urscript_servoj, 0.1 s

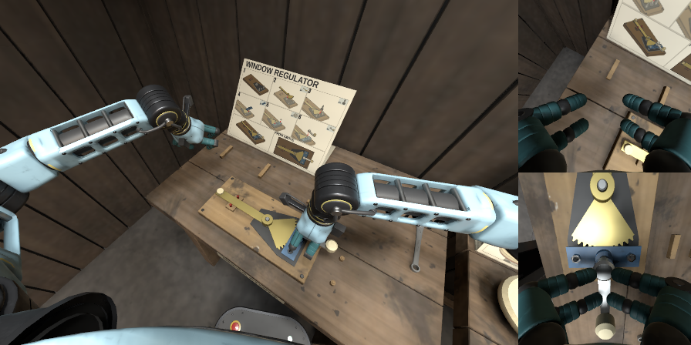R joints 75 38 -88 127 -106 90 -67, 337 -75 880, 3 2 -100, 91 -41 2, 15, tips 19 -16 108, 19 15 108, -19 10 110, -19 -10 110. L joints 69 63 -70 109 -118 72 -39, 561 267 945, 49 -4 -87, 6 -99 8, 40, tips 19 28 112, 19 -28 112, -19 -28 112, -19 28 112. Torso joints 675. Base. Camera 129 14 1370, 62 10 -77, 17 -99 0
servoj([1.3047, 0.6655, -1.5425, 2.2223, -1.8498, 1.5712, -1.1658]) # right
rq_move(221) # right
set_thumb([0.019, -0.016, 0.108]) # right
set_index([0.019, 0.015, 0.108]) # right
set_middle([-0.019, 0.010, 0.110]) # right
set_ring([-0.019, -0.010, 0.110]) # right
servoj([1.2093, 1.0937, -1.2224, 1.9012, -2.0574, 1.2498, -0.6738]) # left
rq_move(163) # left
set_thumb([0.019, 0.028, 0.112]) # left
set_index([0.019, -0.028, 0.112]) # left
set_middle([-0.019, -0.028, 0.112]) # left
set_ring([-0.019, 0.028, 0.112]) # left
set_torso([0.675])
set_base([0.000, 0.000, 0.0000])

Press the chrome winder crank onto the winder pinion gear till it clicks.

servoj([1.2911, 0.6780, -1.5485, 2.2245, -1.8709, 1.5451, -1.1740]) # right
rq_move(255) # right
set_thumb([0.019, -0.004, 0.100]) # right
set_index([0.019, -0.006, 0.090]) # right
set_middle([-0.019, -0.013, 0.073]) # right
set_ring([-0.019, 0.014, 0.075]) # right
rq_move(164) # left
set_thumb([0.019, 0.029, 0.112]) # left
set_index([0.019, -0.028, 0.113]) # left
set_middle([-0.019, -0.029, 0.113]) # left
set_ring([-0.019, 0.029, 0.112]) # left
set_base([0.000, 0.000, 0.0006])
